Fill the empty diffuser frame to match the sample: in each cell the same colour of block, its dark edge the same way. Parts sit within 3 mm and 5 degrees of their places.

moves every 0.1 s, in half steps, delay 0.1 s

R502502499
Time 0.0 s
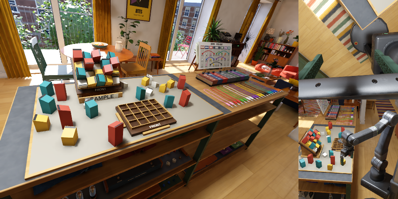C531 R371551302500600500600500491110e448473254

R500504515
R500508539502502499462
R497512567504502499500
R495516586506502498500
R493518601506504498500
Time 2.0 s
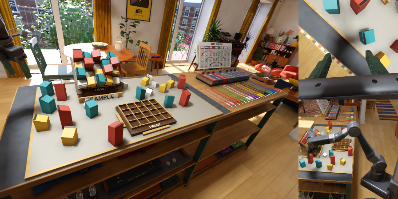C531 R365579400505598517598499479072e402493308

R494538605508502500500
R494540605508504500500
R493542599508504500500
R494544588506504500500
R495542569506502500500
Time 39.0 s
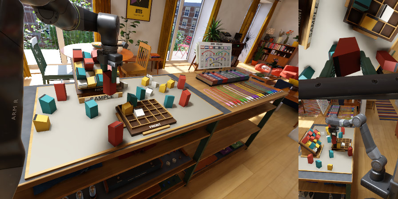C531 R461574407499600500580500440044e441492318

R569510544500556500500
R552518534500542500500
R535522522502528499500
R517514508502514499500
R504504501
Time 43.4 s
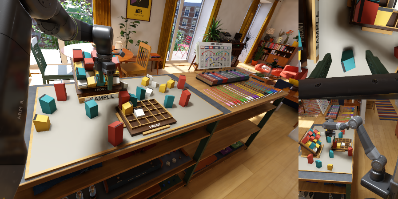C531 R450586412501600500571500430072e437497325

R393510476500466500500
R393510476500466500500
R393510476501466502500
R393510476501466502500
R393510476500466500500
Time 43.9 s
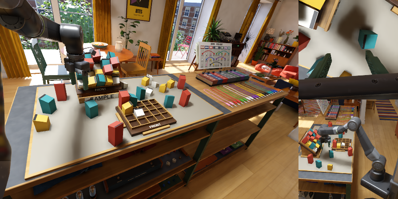C531 R420588407500600500590500456072e424495321

R393514478500466500500
R397518479501468502500
R406522479501472502500
R425526482501476502500
R449528486501482502500
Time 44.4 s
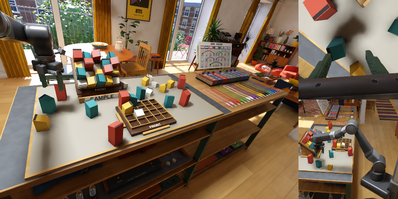C531 R392592401500600500599500485072e412497319

R471524491500490500500
hold
hold
hold
hold
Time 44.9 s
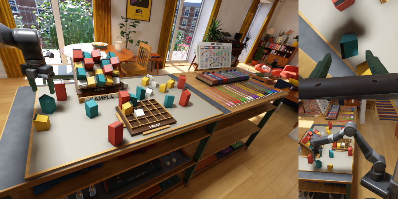C531 R384597400500600500600500493072e408498319

R501502498
R501504498
R505520497
R508538498
R506560498
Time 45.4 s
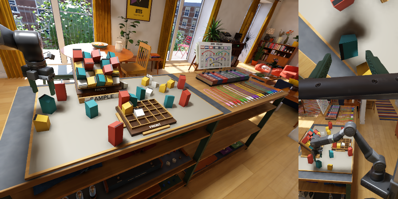C531 R384600400500600500600500493072e407499320

R504572499
R501560498
R501538498501500502500
R501516498
R503506497
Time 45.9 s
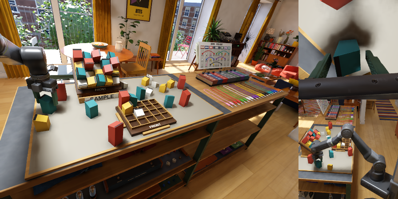C531 R385614400499600500600501493072e405504325

hold
R501500498500500500461
hold
hold
hold
hold
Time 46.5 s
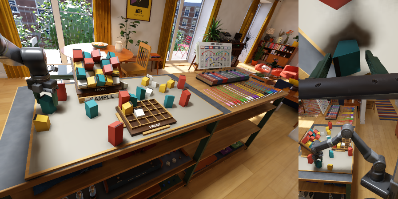C531 R385614400499600500600501493060e405504325

hold
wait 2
R501494498
R501480498
R512460497
R528440497500496500500
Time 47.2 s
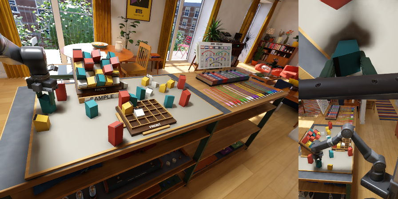C531 R385612400499600500600501493044e405503324

R551428497500492500500
R569424496500490500500
R581428495500488500500
R585430494500486500500
R590438495499486498500
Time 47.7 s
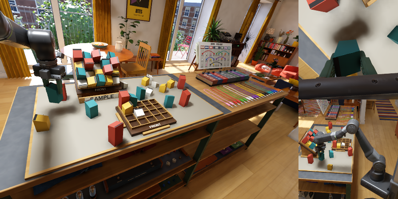C531 R399594399499600500600501501044e415494317

R594448496499484498500
R598462495500484500500
R604476496500484500500
R610486494499482498500
R610488494499482498500
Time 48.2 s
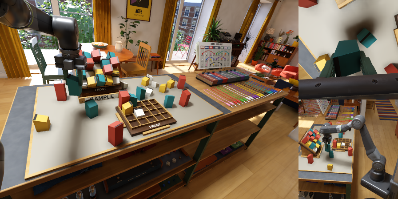C531 R424581398499600500599501515044e428489312

R608488495500482500500
R608488495500482500500
R610488494499482498500
R610488494499484498500
R606496495500484500500
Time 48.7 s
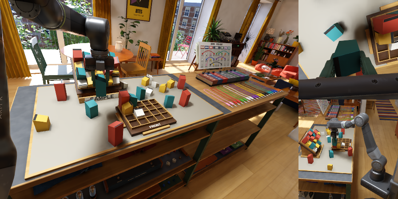C531 R454578397499600500595501532044e439487312

R604514496500482500500
R598530495499484498500
R586542496501486498500
R567546495502490499500
R546544494500492500500
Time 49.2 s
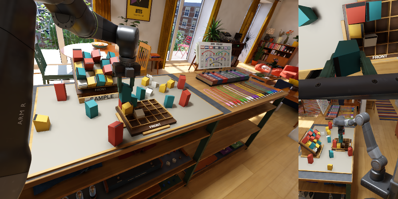C531 R481582396499600499589501546044e451491316

R526532497
hold
hold
hold
hold
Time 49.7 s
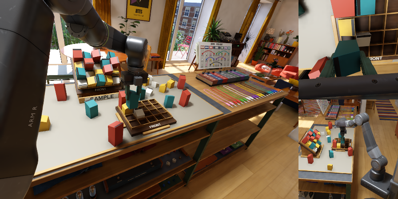C531 R488589396499600499587501549044e454493319

R497516497502500499500
R497534497
R497554497
R499564498
R499556498
